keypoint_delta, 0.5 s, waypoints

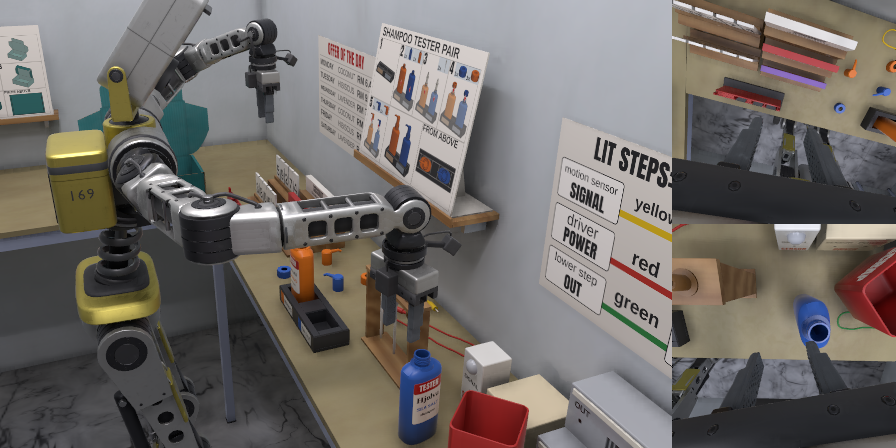R 106 594 916, 0 100 2, 58 1 -81, 50. L -182 440 1667, 0 100 0, 41 0 -91, 48. Base. Camera 793, 0 41 91, 100 0 0

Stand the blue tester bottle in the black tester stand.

R538489475499501494500499495 L500500501
